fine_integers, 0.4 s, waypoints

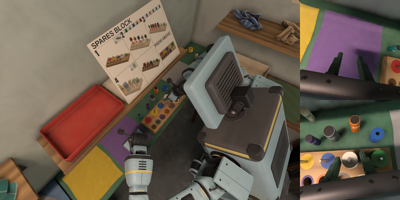R 525 -75 58, 53 4 -85, 8 -100 0, 49. L 547 306 83, 50 -5 -86, -8 -100 1, 38. Base. Camera 235 456 969, 35 -41 -84, -82 -57 -6
52534,-7534,5754,-30019,-1165,-8554,4888,54666,30598,8336,29980,-1192,8113,3817,0,0,0

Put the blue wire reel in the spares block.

52846,-8555,8928,-29856,-1670,-8723,4888,54660,30602,8340,29979,-1191,8115,3817,-4,1,0
